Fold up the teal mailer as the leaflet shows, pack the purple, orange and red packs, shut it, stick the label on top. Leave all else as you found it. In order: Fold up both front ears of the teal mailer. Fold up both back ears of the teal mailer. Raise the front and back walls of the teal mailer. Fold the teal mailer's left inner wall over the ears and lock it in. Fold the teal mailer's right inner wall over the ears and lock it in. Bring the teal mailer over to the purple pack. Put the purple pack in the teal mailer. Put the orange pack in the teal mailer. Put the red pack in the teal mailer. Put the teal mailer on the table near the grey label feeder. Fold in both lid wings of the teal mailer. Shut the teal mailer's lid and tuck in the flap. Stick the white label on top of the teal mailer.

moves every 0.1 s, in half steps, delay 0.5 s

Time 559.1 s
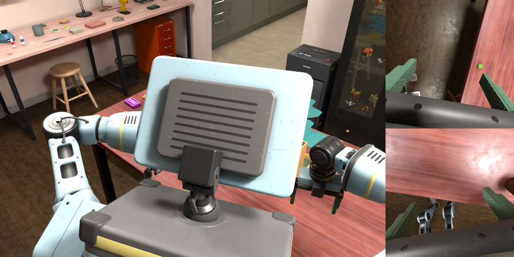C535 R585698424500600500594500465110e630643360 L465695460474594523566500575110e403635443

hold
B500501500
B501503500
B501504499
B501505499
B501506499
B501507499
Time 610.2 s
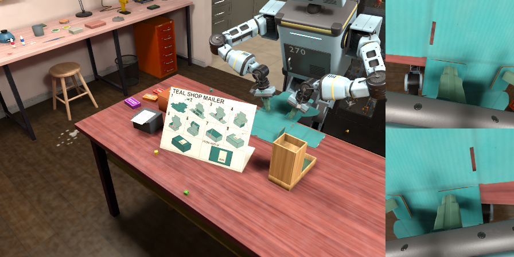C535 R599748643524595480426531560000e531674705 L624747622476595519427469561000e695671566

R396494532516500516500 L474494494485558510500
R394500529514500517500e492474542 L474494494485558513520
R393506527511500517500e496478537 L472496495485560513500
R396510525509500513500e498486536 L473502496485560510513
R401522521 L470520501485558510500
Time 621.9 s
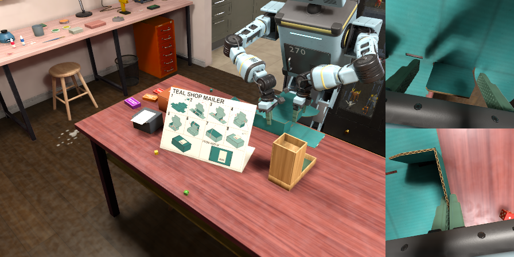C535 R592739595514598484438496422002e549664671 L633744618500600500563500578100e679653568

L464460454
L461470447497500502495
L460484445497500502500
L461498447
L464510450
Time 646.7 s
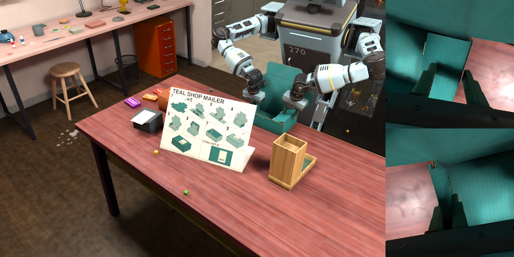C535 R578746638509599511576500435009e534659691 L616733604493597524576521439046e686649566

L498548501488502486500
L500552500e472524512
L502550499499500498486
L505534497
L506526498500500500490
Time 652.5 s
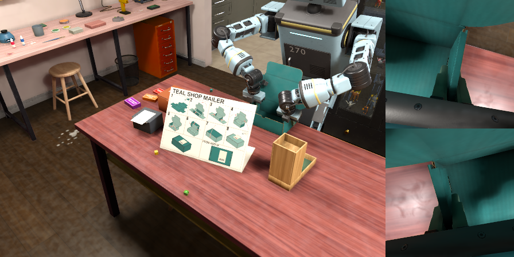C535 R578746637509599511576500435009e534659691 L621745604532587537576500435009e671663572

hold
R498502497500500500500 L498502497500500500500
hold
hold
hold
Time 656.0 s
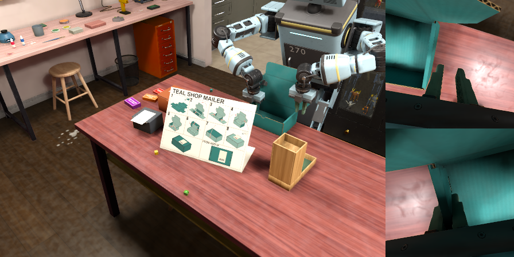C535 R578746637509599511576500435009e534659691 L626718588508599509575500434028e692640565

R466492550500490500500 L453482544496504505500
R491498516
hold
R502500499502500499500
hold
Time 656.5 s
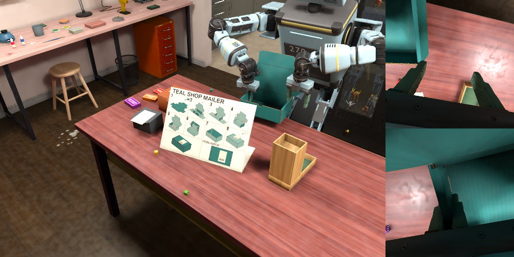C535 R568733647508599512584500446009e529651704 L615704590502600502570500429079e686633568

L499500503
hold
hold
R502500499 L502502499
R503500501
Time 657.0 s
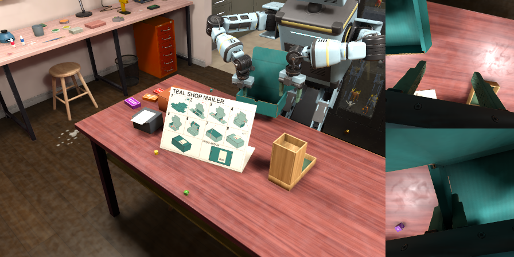C535 R564732653507599513587501450009e527650711 L610702595500600500569500428079e680631570

hold
L502500499
hold
hold
hold
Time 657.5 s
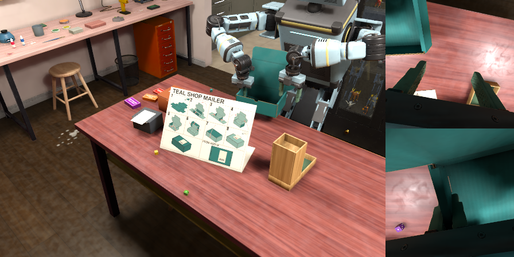C535 R564732654507599513586500450009e527650711 L610702595500600500569500428079e680631570

B500498500
B500496500
B499494500
B499493500
B499491500
B500489499
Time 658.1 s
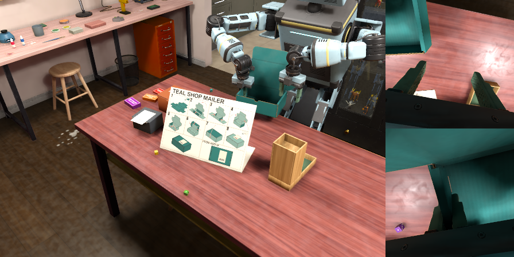C535 R564732654507599513587500450009e527650711 L610702595500600500569500428079e680631570

B499487499
B499485499
B499483499
B499482499
B498480499
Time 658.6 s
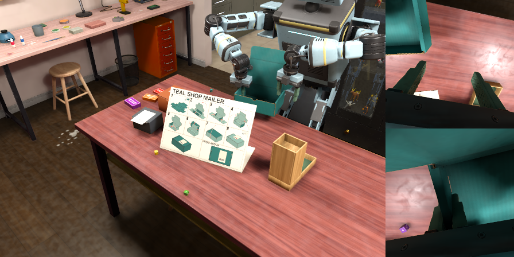C535 R562732657507599513586501450009e525650714 L607702598500600500569500428079e678631572

B498478499
L498500501 B498476499
B499475499
B499474499
B498473499
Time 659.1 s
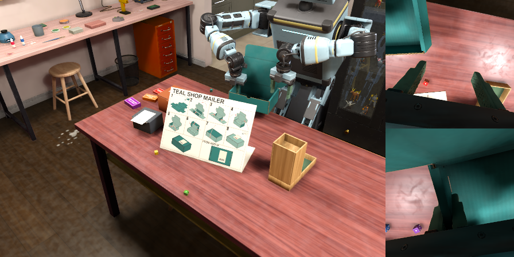C535 R555732663507599513586500449009e518650720 L600702604500600500569500427079e671631578

B498471499
B498470498
B497468498
R500500500 B497467498
B498466499
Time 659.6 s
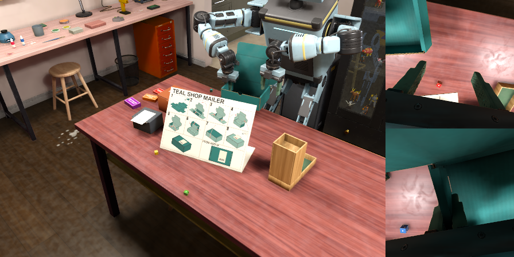C535 R545732673507599513586500449009e509650730 L590702614500600500568500427079e661631587

B498465498
B497464498
B497464498
B497463499
B497462498
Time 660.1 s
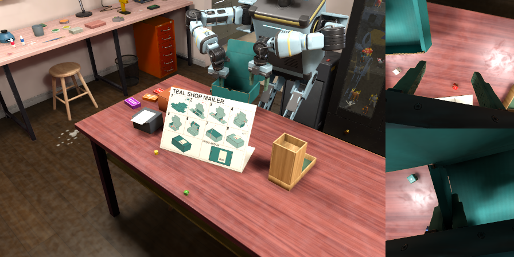C535 R532732686507599513586500449009e497650743 L577702627500600500568500427079e648631599

B498461498
B498460498
B497460498
B497460498
B497460498
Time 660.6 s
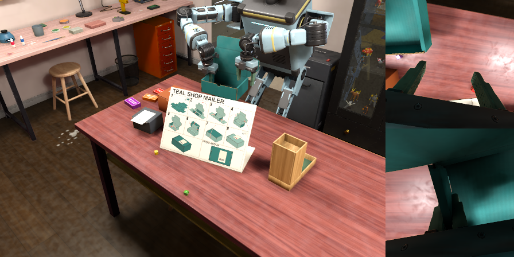C535 R518732701507599513585500448009e483650757 L562702641500600500568500426079e633631613

B497460498
B497460498
B497460498
B497460498
B497460498
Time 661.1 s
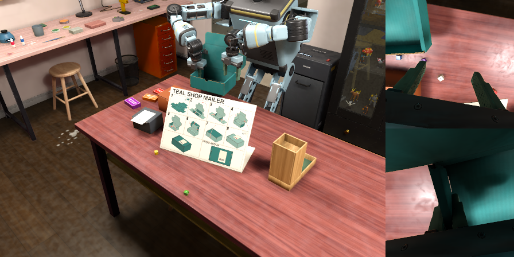C535 R502732717508599513585500447009e468650774 L546702657500600500567500426079e617631628

B497460498
B497460498
B497461498
B497461498
B498462498
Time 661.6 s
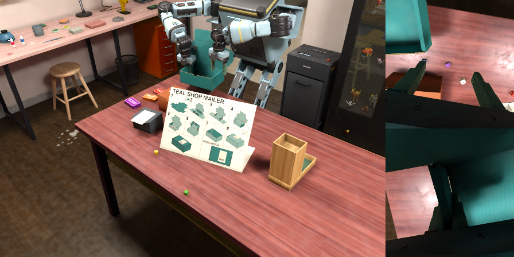C535 R486732734508599513585500447009e452650791 L529702673500600500566500425079e600631644

B498463499
B497464499
B497465498
B498465498
B498466498
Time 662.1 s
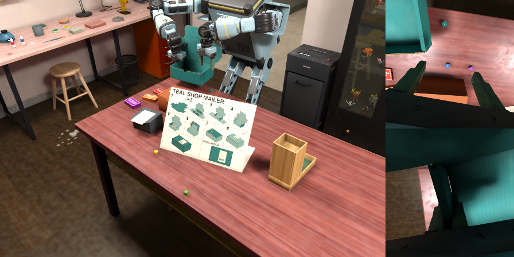C535 R471732750508599513584500446009e437650808 L513702690500600500566500425079e584631660

B498468498
B498469499
B498470499
B497472499
B498473498
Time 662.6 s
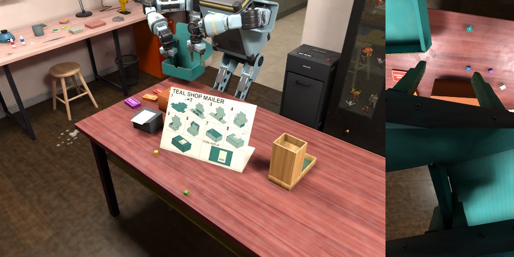C535 R457732765508599513584500446009e424650823 L499702704500600500565500424079e570631674

B498474498
B498475499
B498477499
B499479499
L502500499 B499480499
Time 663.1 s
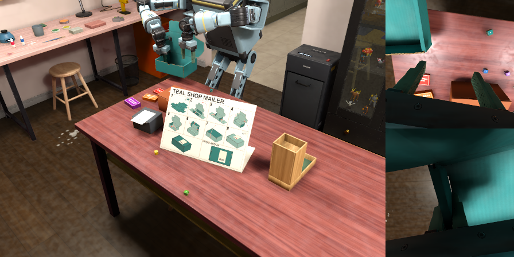C535 R445732777508599513584500445009e412650836 L487702717500600500565500424079e557631686

B499482499
B499484499
B499486500
B499488500
B499490499
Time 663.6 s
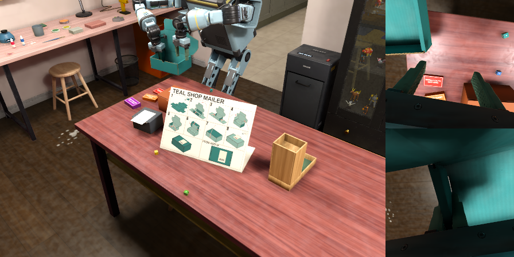C535 R436732787508599513583500445009e403650846 L478702726500600500565500424079e548631696

B499491499
B499493500
B500495500
B500497500
hold
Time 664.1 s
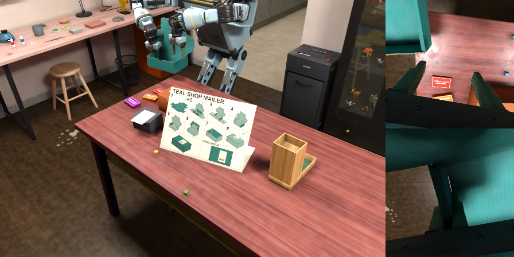C535 R431732793508599513583500445009e397650853 L472702732500600500564500423079e542631702

B500499501
B500497504
B500494508
B500492511
B500490514
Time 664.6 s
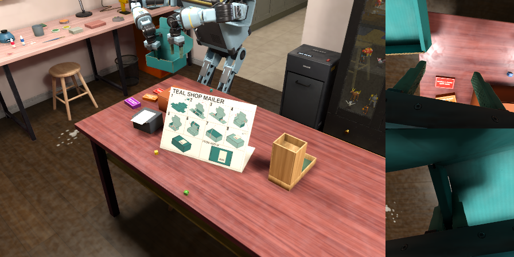C535 R429732796508599513583500444009e395650856 L470702734500600500564500423079e539631705

B500488516
B500486519
B500484522
B501482526
B501480529
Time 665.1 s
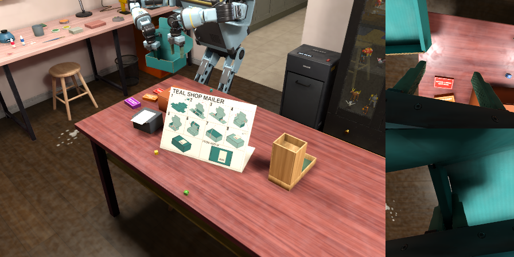C535 R428732795508599513585500447009e393650854 L471702735500600500566500425079e540631706

B500478531
B500476533
B501474535
B501473538
B501471540
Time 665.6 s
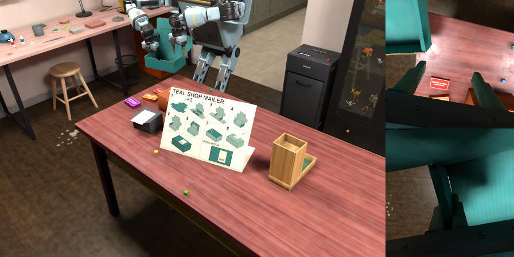C535 R425732792507599514589501454009e386650848 L473702735500600500572500431079e544631712

B501470542
B501469544
B501467546
B501465548
B501465550
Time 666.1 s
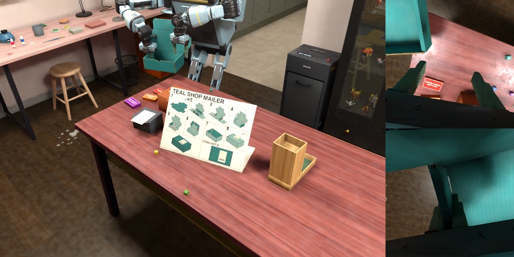C535 R421732786505599514594500466009e375650837 L476702737500600500581500441079e550631723

B502464551
B502463552
B502462553
B502461554
B502460555
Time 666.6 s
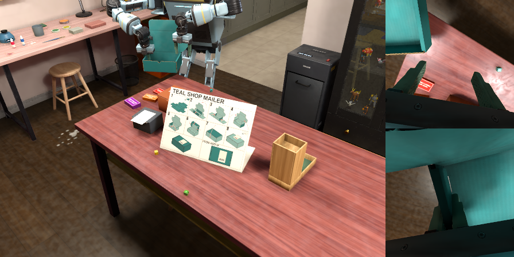C535 R417732779502599515599500483009e363650821 L480702740500600500590500456079e555631739

B501460556
B501461556
B502460556
B502460556
L499500498502500499500 B502460556
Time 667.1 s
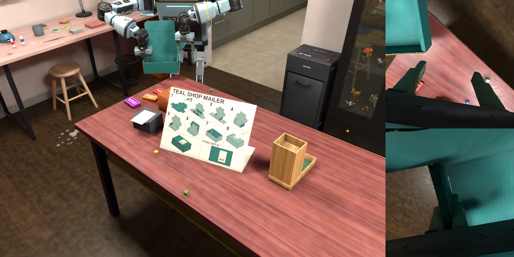C535 R414732769499599515600501503009e353650800 L484702743500600500597500475079e557631757

B502460556
B502460556
B502460556
B502461554
B501462553
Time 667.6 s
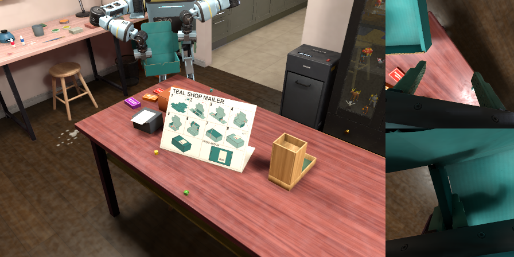C535 R414732758496599515597500525009e347650776 L487702748500600500600500497079e556631777

B501463552
B501464551
B502465550
B502466548
B501467546
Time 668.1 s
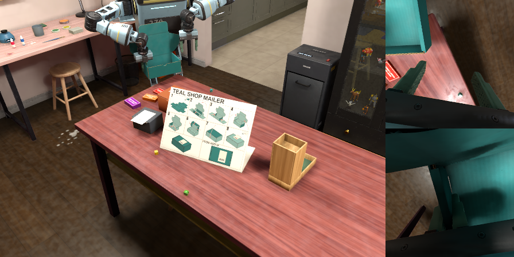C535 R415732748493599513590500544009e346650751 L489702753500600501598500518079e550631796

B501468544
B501469543
B501471540
B501473538
B501475535
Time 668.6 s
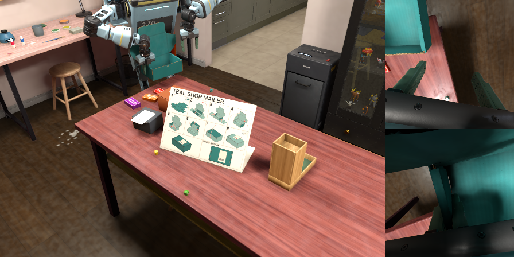C535 R418732739490599512580500561009e350650728 L490702758500600501593500536079e541631812

B500476534
B500478531
B500480528
B500482525
B500484523
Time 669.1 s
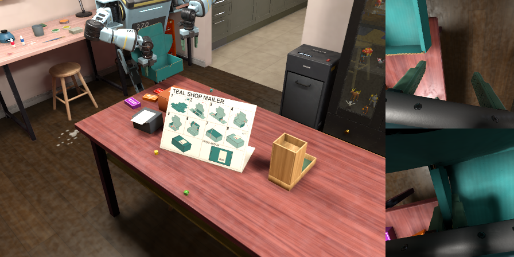C535 R422732732489599510569500572009e357650711 L490702762500600501587500550079e532631824

B501486520
B500488516
B500490513
B500493510
B500495507
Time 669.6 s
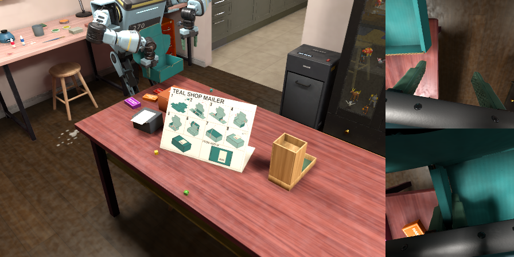C535 R425732728488599509561500579009e363650699 L489702765500600501581500559079e524631831

B500497504
hold
B500498501
B500496500
B500493500
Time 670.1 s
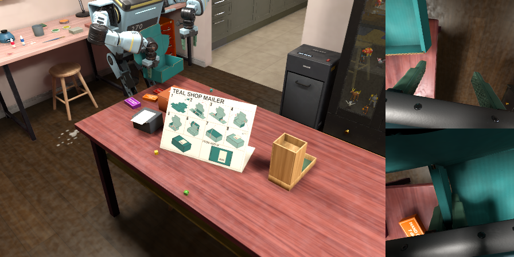C535 R427732726487599508557500582009e367650693 L489702767500600501577500563079e520631835

B500490500
B500487500
B500485500
B500483500
B501480500
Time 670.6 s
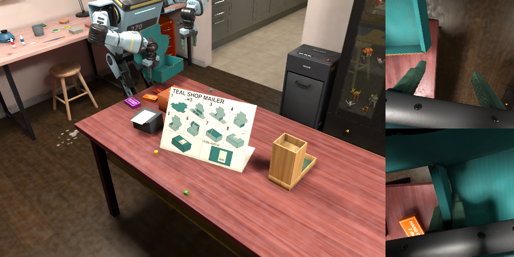C535 R427732725487599508556501583009e367650692 L488702766500600501577500564079e519631834

B501478500
B500476499
B500473499
B500471500
B500470500
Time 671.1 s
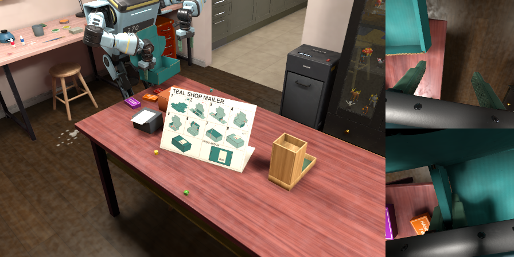C535 R421732719487599508556501583009e362650687 L483702760500600501577500564079e514631829

B501468500
B501466500
B500465500
B500464499
B501463499
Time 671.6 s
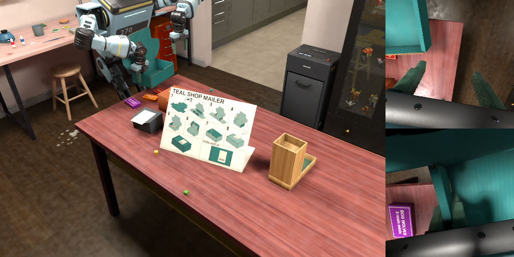C535 R411732708487599508556500583009e352650676 L473702750500600501577500564079e504631819

B501462500
B500462500
B500461500
B501461499
B501461499
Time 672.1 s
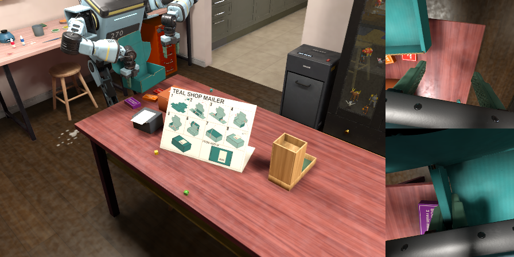C535 R398732694487599508556500583009e339650663 L460702736500600501577500563079e492631805

B500461500
B500460500
B501460500
B501461499
B500463500
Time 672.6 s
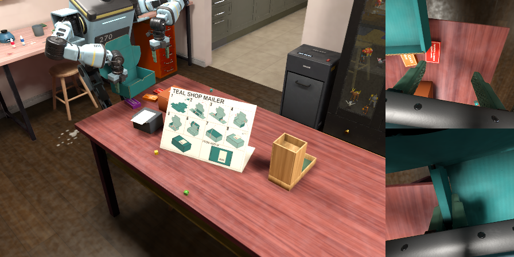C535 R383732679487599508557500582009e325650647 L445702720500600501577500563079e477631789

B500463500
B501464500
B501465499
B500467499
B500469500
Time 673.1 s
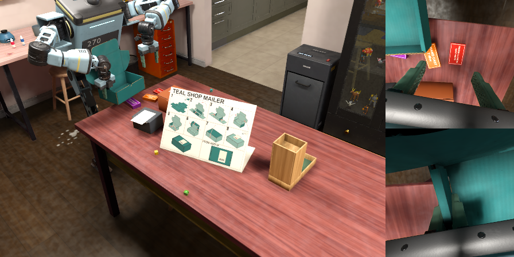C535 R368732663487599508557500582009e310650632 L430702704500600501577500563079e462631773

B500471500
B501472500
B501474500
B500476500
B500478500
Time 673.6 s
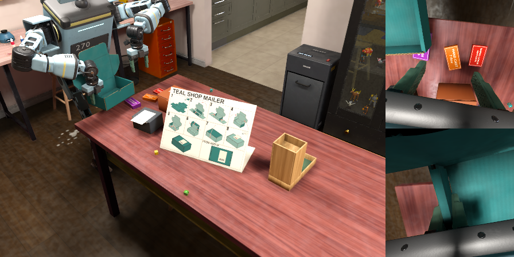C535 R355732649487599508557500582009e296650618 L417702690500600501578500563079e449631759

B500481500
B500483499
B500486499
B501488500
B500491500
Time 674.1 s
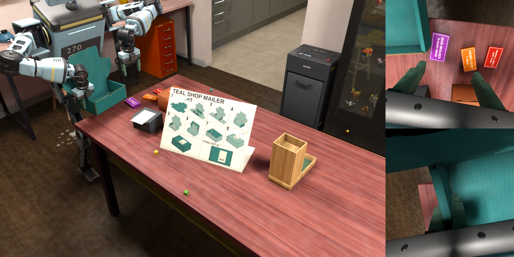C535 R345732638487599508557500582009e286650607 L407702679500600501578500563079e439631748

B500494500
B500497500
hold
hold
hold
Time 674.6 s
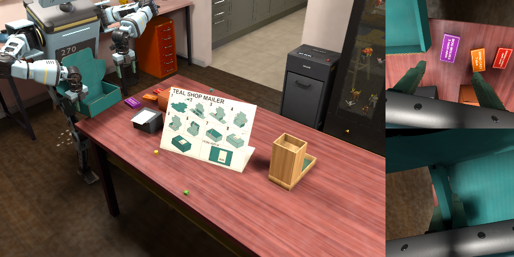C535 R340732633487599508557500582009e280650600 L402702673500600501578500563079e433631742

hold
R478522479 L505538494
R461542464 L512578489500498500500
R469534473 L514594488500496500500e501550480
R490510490 L514590488e499542484
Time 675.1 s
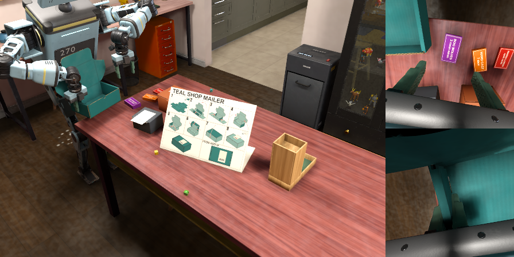C535 R339732632487599508557500582009e279650599 L401702673500600501578500563079e432631741

L515590490
L512584489497498499500
L507554493
hold
hold
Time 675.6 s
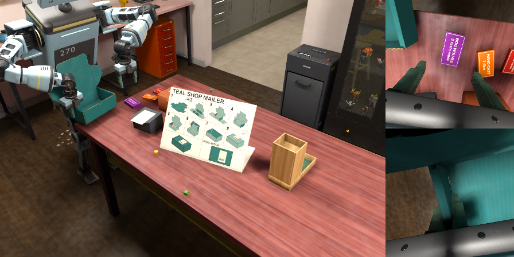C535 R333738627487599509557500582009e273653599 L403718670500600501576500564079e432639738

hold
hold
hold
hold
hold
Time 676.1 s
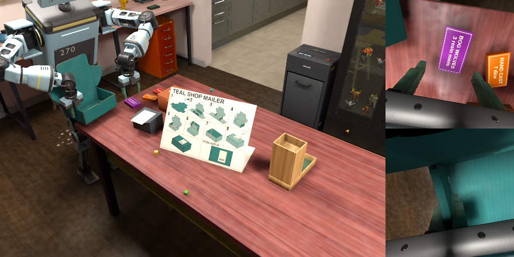C535 R333738627487599508557500582009e273653599 L406732668500600500576500565079e431648735

hold
L492528513500500500497
L484556523
L487562521500500500497e498528494
L494550509
L497544502500500500497
L500540500
L501526502
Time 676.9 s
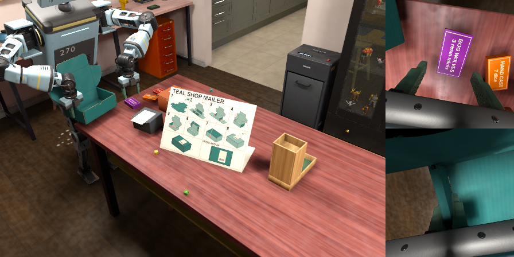C535 R333738627487599508557500582009e273653599 L404736670500600500576500565076e431649735

hold
L500500500
L500500500500500500497
hold
L500500500500500500497
